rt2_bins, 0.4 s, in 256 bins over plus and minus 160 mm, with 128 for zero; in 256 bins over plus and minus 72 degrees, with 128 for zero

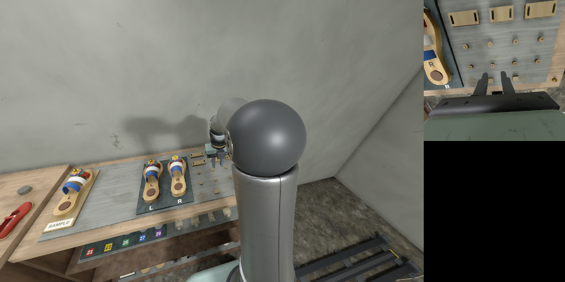R 470 -11 125, 0 0 -100, 1 -100 0, 29. Base. Camera 17 129 625, 77 -19 -60, -24 -97 0

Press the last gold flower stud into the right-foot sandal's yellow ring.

0 99 57 121 128 128 128 189 128 128 128
